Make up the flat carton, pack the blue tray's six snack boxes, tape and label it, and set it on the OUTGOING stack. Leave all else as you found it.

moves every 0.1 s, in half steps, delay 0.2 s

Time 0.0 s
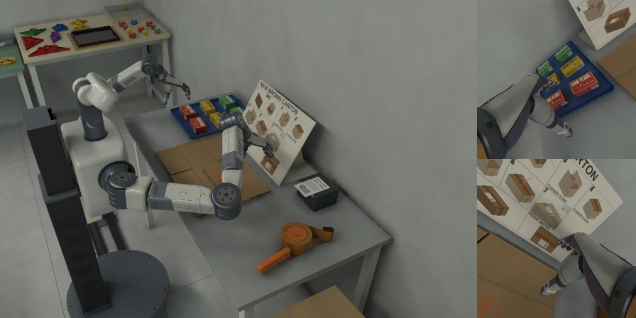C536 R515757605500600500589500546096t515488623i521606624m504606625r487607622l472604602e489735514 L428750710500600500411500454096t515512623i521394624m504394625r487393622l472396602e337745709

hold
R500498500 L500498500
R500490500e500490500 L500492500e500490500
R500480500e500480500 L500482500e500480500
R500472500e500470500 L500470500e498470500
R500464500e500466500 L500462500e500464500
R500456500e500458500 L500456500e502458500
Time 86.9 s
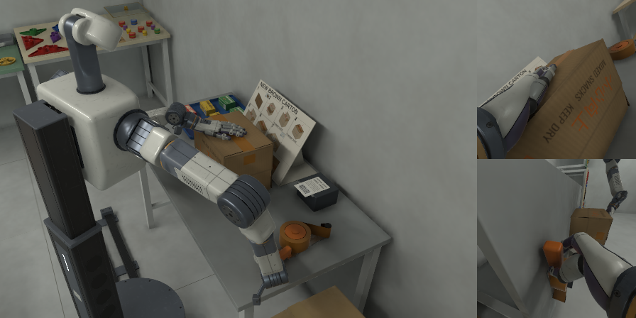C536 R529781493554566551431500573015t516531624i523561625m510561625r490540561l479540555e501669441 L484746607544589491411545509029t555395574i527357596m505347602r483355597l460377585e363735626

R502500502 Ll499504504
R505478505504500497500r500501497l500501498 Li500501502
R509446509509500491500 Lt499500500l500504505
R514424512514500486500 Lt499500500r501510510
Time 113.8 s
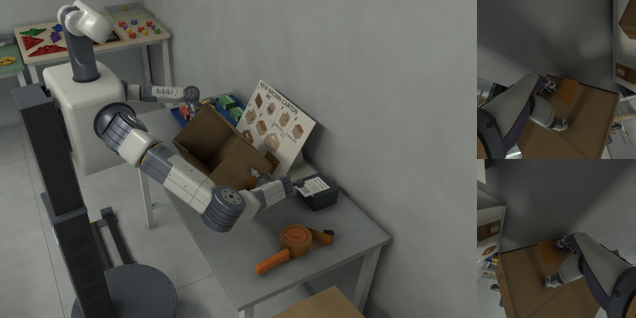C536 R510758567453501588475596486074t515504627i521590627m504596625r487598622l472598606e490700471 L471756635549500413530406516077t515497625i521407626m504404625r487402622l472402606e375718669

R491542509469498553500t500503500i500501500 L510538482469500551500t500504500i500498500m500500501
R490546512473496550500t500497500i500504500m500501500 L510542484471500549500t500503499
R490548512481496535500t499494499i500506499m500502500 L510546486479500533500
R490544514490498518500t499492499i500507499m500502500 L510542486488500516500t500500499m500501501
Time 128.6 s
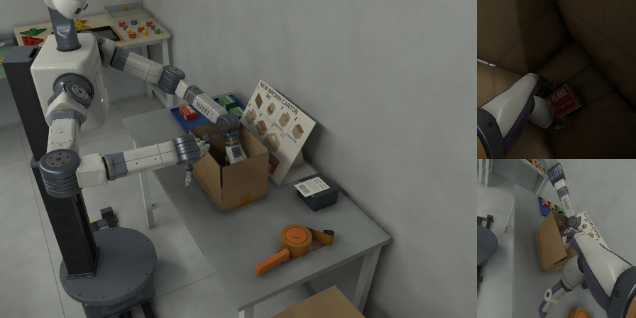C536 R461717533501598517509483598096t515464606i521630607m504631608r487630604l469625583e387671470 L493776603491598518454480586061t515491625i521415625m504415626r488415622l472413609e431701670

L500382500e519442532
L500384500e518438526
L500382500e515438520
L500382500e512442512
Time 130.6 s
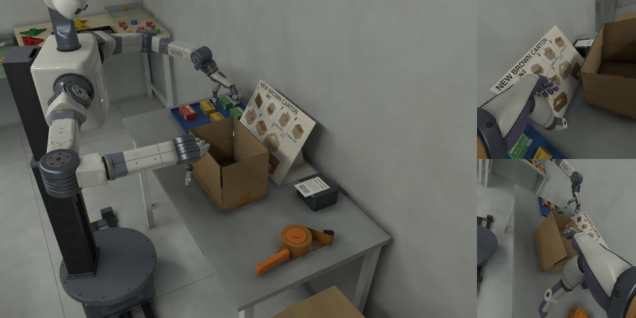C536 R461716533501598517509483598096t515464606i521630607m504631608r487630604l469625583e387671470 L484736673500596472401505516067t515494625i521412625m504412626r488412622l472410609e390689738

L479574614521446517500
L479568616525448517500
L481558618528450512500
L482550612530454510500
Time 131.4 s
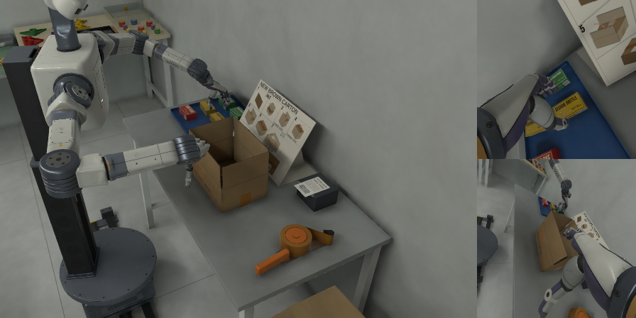C536 R461716533501598517509483598096t515464606i521630607m504631608r487630604l469625583e387671470 L477761716494600496412493452067t515494625i521412625m504412626r488412622l472410609e384692741

hold
L500500500
L498516500
L496542501e505510495
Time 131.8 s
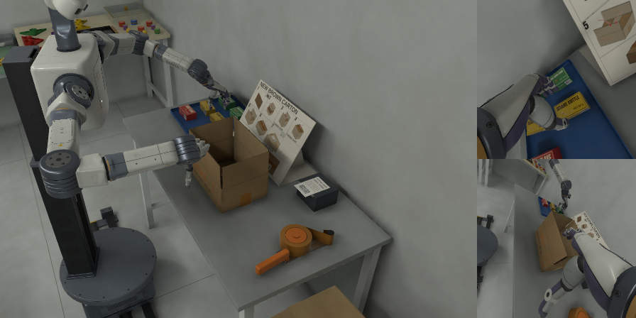C536 R461716533501598517509483598096t515464606i521630607m504631608r487630604l469625583e387671470 L477761716494600496412493452067t515494625i521412625m504412626r488412622l472410609e384692740

L496562501e507516491
L498562500
L498556500
L498548500
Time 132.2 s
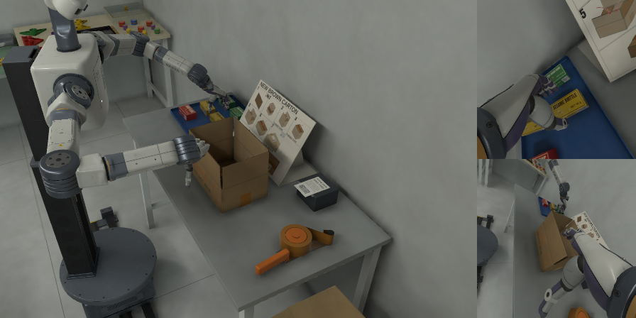C536 R461716533501598517509483598096t515464606i521630607m504631608r487630604l469625583e387671470 L476771716494600496412493453067t515494625i521412625m504412626r488412622l472410609e385695739

L500538500t500496500i500505500m500505500r500505500l500506500
L500524500
L500512500i500505500m500505500r500505500l500506500
Lt500497500i500505500m500505500r500505500l500506500
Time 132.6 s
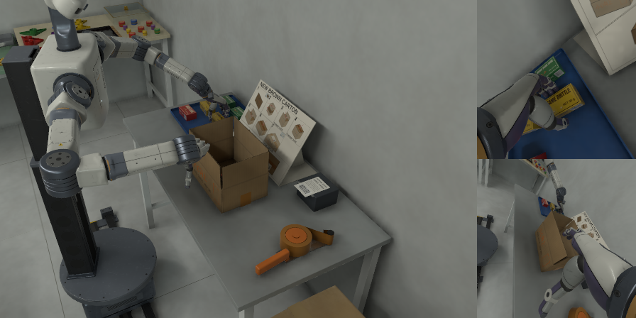C536 R461716533501598517509483598096t515464606i521630607m504631608r487630604l469625583e387671470 L476779716494600496412493453061t515492625i521416625m504416626r488416622l472415609e386699737

Lt500496500i500505500m500505500r500505500l500506500
Li500505500m500506500r500505500l500506500
Lt500496500i500505500m500506500r500505500l500506500
Lt500496500i500505500m500506500r500505500l500506500
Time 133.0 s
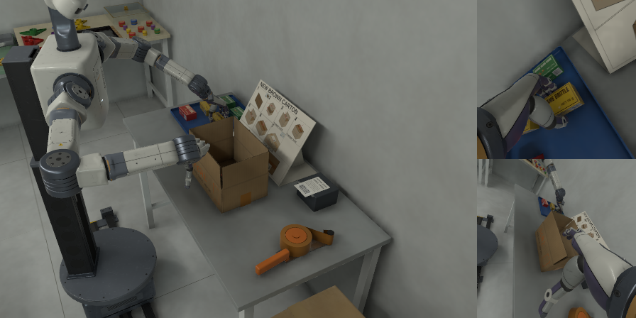C536 R461716533501598517509483598096t515464606i521630607m504631608r487630604l469625583e387671470 L476780716494600497412493453051t515488625i521422626m504422626r488421622l472422609e386699737

Lt500501500i500505500m500501500r500505500l500506500
Lt500496499i500502499m500501499r500506500l500502500
Lt500486498i500505499m500503499r500504500
Lt501477496i500508498m500505498
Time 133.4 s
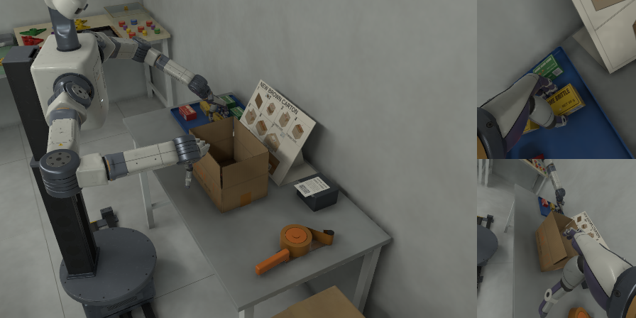C536 R461716533501598517509483598096t515464606i521630607m504631608r487630604l469625583e387671470 L476780716494600496412493453048t516489625i521426625m504425626r488427622l472428609e386699737

Lt500476496i500510498m500506498r500503499
L500474500t500476496i500512498m500507498r500504499l500502500
L500426500
L502392488493512491500
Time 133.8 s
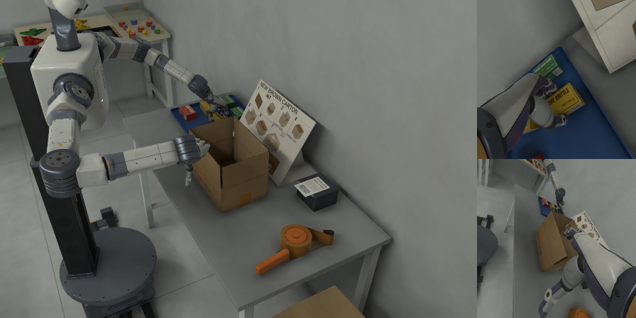C536 R461716533501598517509483598096t515464606i521630607m504631608r487630604l469625583e387671470 L476780716494600497412493453045t516485624i521425625m504426625r487427622l472428609e385698737

L503388465476534477500t499477496
L507400438469546466500e452454531
L514408415469550466500
L519418398476548471500
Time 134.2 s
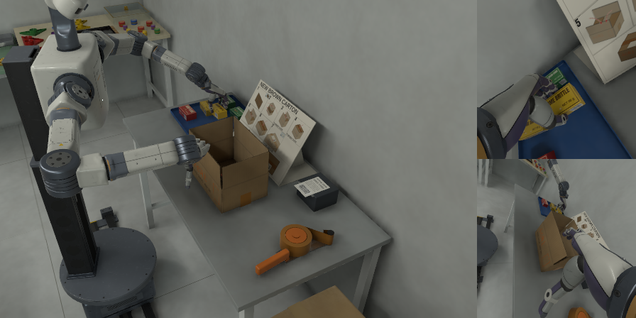C536 R461717533501598517509483598096t515464606i521630607m504631608r487630604l469625583e387671470 L477760711503599487406498466044t516485624i521426625m504426625r487427622l472429609e377689743

L525420393482548474500
L528420391489550481500
L531418394496552486500
L535416396505554495500
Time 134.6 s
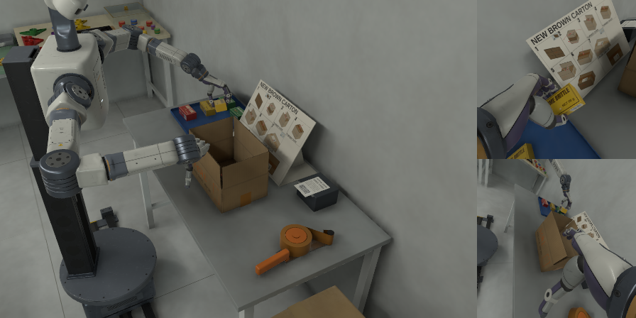C536 R461716533501598517509483598096t515464606i521630607m504631608r487630604l469625583e387671470 L482741687514594468401516503044t516485624i521426625m504426625r487427622l472429609e379687744

L539418397515556504500
L542420389520556511500e622472439
L541430381523554517500t498477496i499512498l501501500e634462420
L538446375524546515500
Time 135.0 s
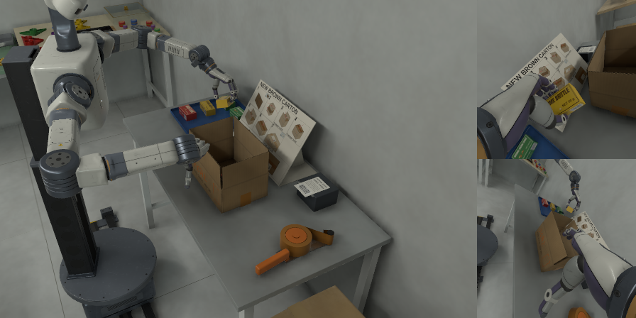C536 R461716533501599517509483598096t515464606i521630607m504631608r487630604l469625583e387671470 L489724666501596472410513542044t516485624i521426625m504426625r487427622l472429609e399683735

L534458372522540511500
L529468366517534508500
L525476367513528504500e584476386
L523484365510524501500e570474387
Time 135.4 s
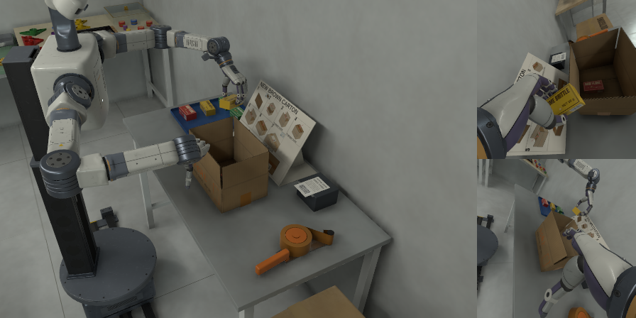C536 R461717533501599517509483598096t515464606i521630607m504631608r487630604l469625583e387671470 L495715643487598487424498565044t515485624i521426625m504426625r487427622l472429609e423677714

L520490364510522499500
L518496362507520495500
L516502364507520491500
L513520371506522487500
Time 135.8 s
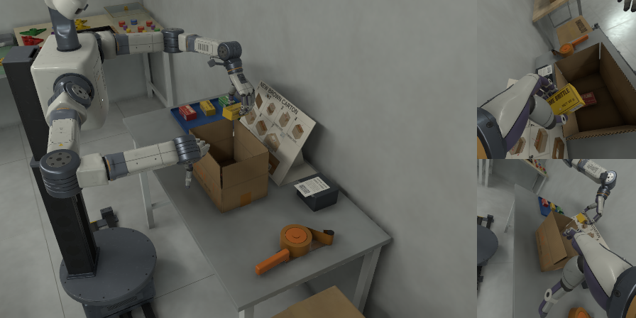C536 R461717533501599517509483598096t515464606i521630607m504631608r487630604l469625583e387671470 L500713612485599498438492578044t515485624i521426625m504426625r487427622l472429609e435673690

L508542377508528483500e516504388
L505574410508524483500e506508420
L504602457e500532458
L503624493e494558485
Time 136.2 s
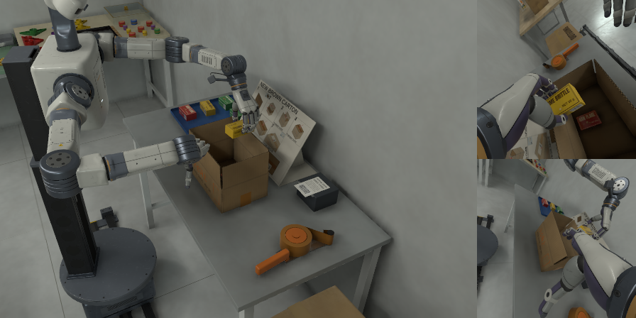C536 R461716533501599517509483598096t515464606i521630607m504631608r487630604l469625583e387671470 L502718590494600505451493587044t515485624i521426625m504426625r487427622l472429609e439673667

L503632506e488568490
L501632504e487568482
L500630500e482570472
L500630498e478566461
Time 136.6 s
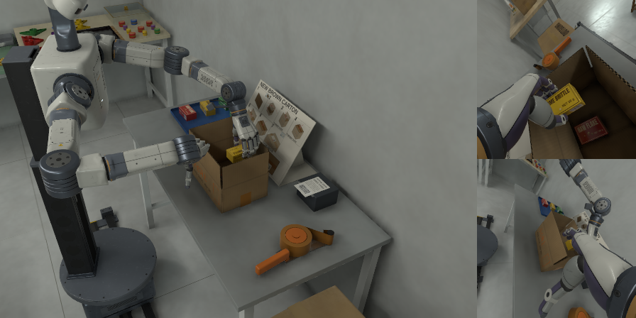C536 R461716533501599517509483598096t515464606i521630607m504631608r487630604l469625583e387671470 L502743587496600506453493588044t515485624i521426625m504426625r487427622l472429609e437686663

L500626498
L500610502
L500582502
L500546500t499488498i500506499m500503499r501502499l500501500
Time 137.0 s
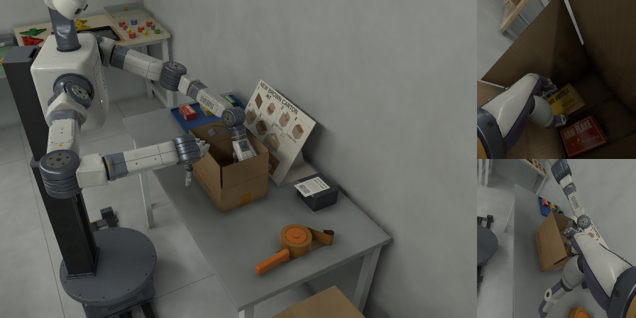C536 R461716533501599517509483598096t515464606i521630607m504631608r487630604l469625583e387671470 L502770587496600506453493588044t515485624i521426625m504426625r487427622l472429609e432699652

L500520498t500499500i500501500m500501500r500501500l500500501
L500504500t500502500i500498500m500498500r500498500l500498500
Lt500503500i500495500m500495500r500495500l500495500
Lt500504500i500492500m500492500r500491500l500487499
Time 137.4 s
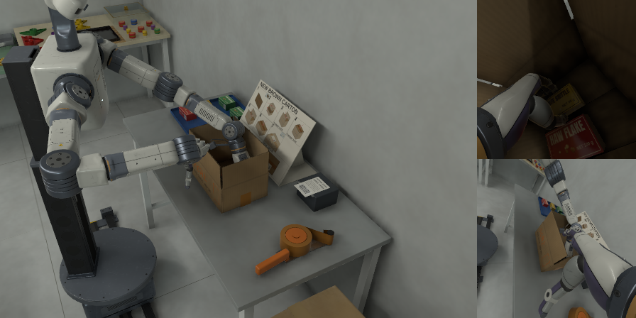C536 R461716533501598517509483598096t515464606i521630607m504631608r487630604l469625583e387671470 L502779587497600506453493588047t516487625i521425625m504426625r487427622l472428610e430701647

Lr500491500
Lt499502500r500495500
Li500499500
hold
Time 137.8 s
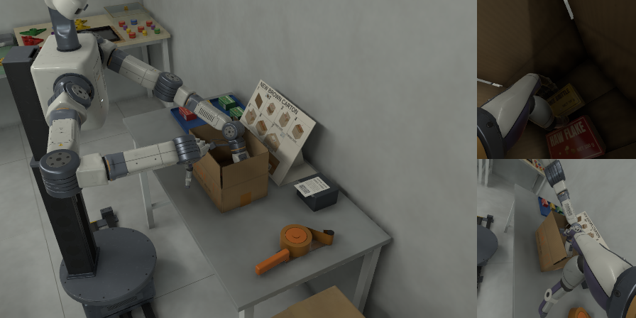C536 R461716533501598517509483598096t515464606i521630607m504631608r487630604l469625583e387671470 L502779587497600506453493588058t516491625i521418625m504418625r487418622l472416609e430701647

Lt500499500
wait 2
L500472500t500499500
L500442500
L500412500t500499500
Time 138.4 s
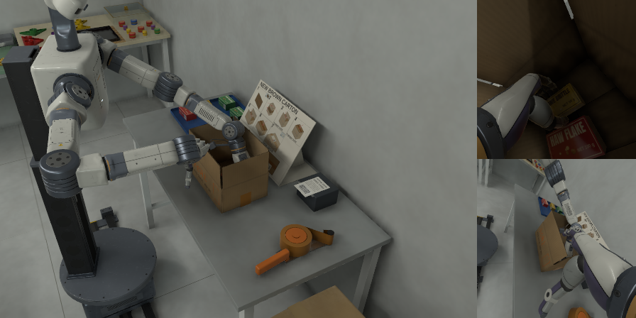C536 R461717533501598517509483598096t515464606i521630607m504631608r487630604l469625583e387671470 L502777587497600506453493588057t515490625i521417625m504418625r487417622l472415609e430701649

L498396500e526446555
L500384500e525436549
L500382500e520436538
L498384498e516440528
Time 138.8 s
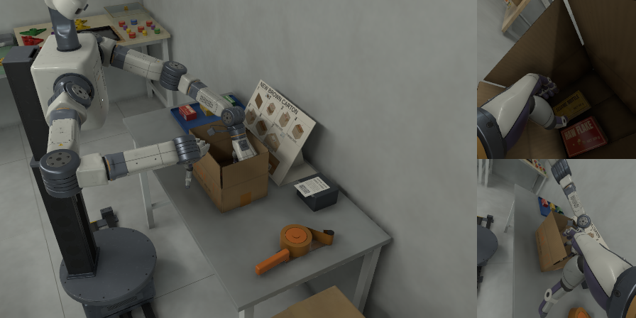C536 R461716533501598517509483598096t515464606i521630607m504631608r487630604l469625583e387671470 L502757587497600506453493588057t515489625i521417625m504418625r487417622l472415609e435691661

L500382500e513440520
L500386502e510442515
L497386507498498500500t500506500i500494500m500494500r500494500l500494500e507442523
L482408543494490499500t500508500i500492500m500492500r500492500l501494500e499450577
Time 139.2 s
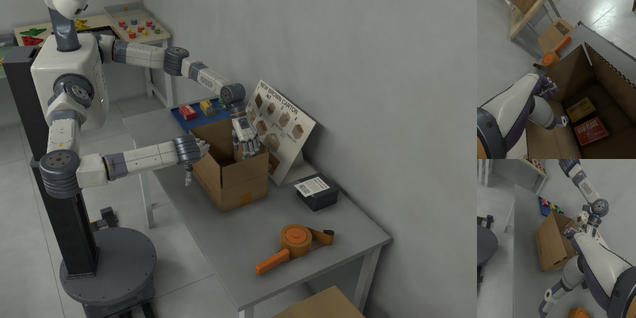C536 R461716533501598517509483598096t515464606i521630607m504631608r487630604l469625583e387671470 L502732587497600506453494588057t515489625i521417625m504418625r487417622l472415609e438678666

L468430588488478498500
L457458622486476500500l500498499
L451482635490478501500
L449500633494480503500e442502638
